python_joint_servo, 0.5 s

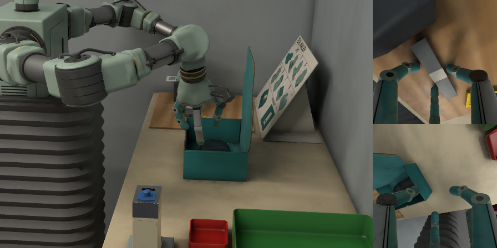R joints 98 55 -87 103 -108 97 -11, 509 -250 189, 14 27 -95, -85 -47 -26, 69, tips 0 -43 147, 37 21 147, -37 21 147. L joints 90 67 -105 96 -118 89 4, 460 435 22, 0 0 -100, 100 1 0, 61, tips 0 35 147, 36 -22 146, -33 -20 146. Torso joints 316. Base. Camera 515 -1665 707, -3 94 -34, 100 4 3
right.servo_j([1.705, 0.967, -1.517, 1.803, -1.893, 1.693, -0.200])
right.gripper.move(0.069)
right.move_thumb(0.000, -0.043, 0.147)
right.move_index(0.037, 0.021, 0.147)
right.move_middle(-0.037, 0.021, 0.147)
left.servo_j([1.573, 1.169, -1.839, 1.681, -2.059, 1.553, 0.065])
left.gripper.move(0.061)
left.move_thumb(0.000, 0.035, 0.147)
left.move_index(0.036, -0.022, 0.146)
left.move_middle(-0.033, -0.020, 0.146)
torso.move(0.316)
base.move(0.000, 0.000, 0.000)

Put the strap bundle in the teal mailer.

right.servo_j([1.706, 0.965, -1.517, 1.802, -1.893, 1.694, -0.199])
right.gripper.move(0.070)
right.move_middle(-0.037, 0.022, 0.147)
left.servo_j([1.560, 1.170, -1.839, 1.678, -2.053, 1.534, 0.067])
left.gripper.move(0.051)
left.move_thumb(0.000, 0.026, 0.147)
left.move_index(0.037, -0.021, 0.146)
left.move_middle(-0.029, -0.017, 0.146)
